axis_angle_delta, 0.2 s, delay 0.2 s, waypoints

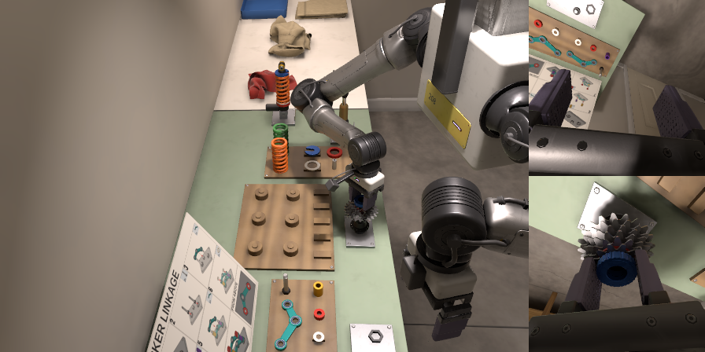R 259 -40 124, 0 0 -100, 42 -91 0, 41. L 370 498 433, 0 0 -100, 0 100 0, 94. Base. Camera 651 876 1040, -11 -76 -64, -98 19 -6

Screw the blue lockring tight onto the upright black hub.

right position: 0.2 0.1 0.1; rotation: 0.00 0.00 -1.00 52.0; gripper: 2.9
left position: 0.1 0.0 0.0
base: 0.0 0.0 0.0
